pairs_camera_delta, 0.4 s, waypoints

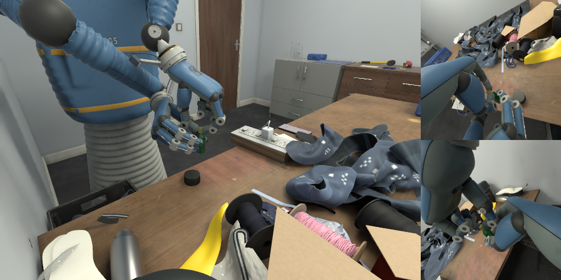R -42 3 714, 80 58 -12, -42 41 -81, 19, tips 27 50 198, 42 96 200, 11 95 199, -19 69 90. L -27 -26 697, 1 89 45, -96 -11 26, 0, tips 31 -55 176, 33 -91 177, 11 -72 102, -19 -69 91. Camera 429, -1 -89 -45

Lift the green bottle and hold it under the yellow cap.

R: position x=+0 y=+0 z=+0 rotation rx=-0.1 ry=-0.3 rz=-0.3 grip=-15 thumb thumb_x=+3 thumb_y=+31 thumb_z=-10 index index_x=-3 index_y=-16 index_z=-5 middle middle_x=-1 middle_y=-13 middle_z=-6 ring ring_x=+0 ring_y=+0 ring_z=+0 | L: position x=+1 y=+2 z=-1 rotation rx=+0.4 ry=+38.3 rz=+19.6 grip=-1 thumb thumb_x=+3 thumb_y=-19 thumb_z=-7 index index_x=+3 index_y=+18 index_z=-10 middle middle_x=+0 middle_y=+0 middle_z=+0 ring ring_x=+0 ring_y=-1 ring_z=+0
